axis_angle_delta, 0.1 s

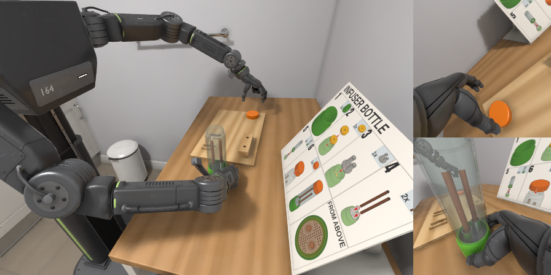R 516 41 17, -46 61 -64, 80 61 0, 56, tips 13 3 104, 20 72 106, 6 71 105, -9 36 47, -19 36 42. L 605 448 103, 0 -1 -100, -100 7 0, 75, tips 13 5 104, 20 -83 105, 5 -83 105, -8 -34 55, -18 -33 50. Base. Camera 621 -419 471, -24 80 -55, 97 23 -8

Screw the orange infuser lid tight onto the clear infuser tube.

right position: -0.1 0.1 -0.2; rotation: -0.43 0.61 0.66 0.2; gripper: 4.1; thumb: -0.1 3.4 -0.6; index: -0.2 -1.7 -0.2; middle: -0.1 -1.5 -0.3; ring: 0.0 -0.1 0.0; little: 0.0 0.0 0.0
left position: 0.4 1.2 -2.8; rotation: 0.20 -0.11 0.97 1.9; gripper: 7.6; thumb: 0.0 0.0 0.0; middle: 0.0 0.0 0.0; ring: 0.0 0.0 0.0; little: 0.0 0.0 0.0
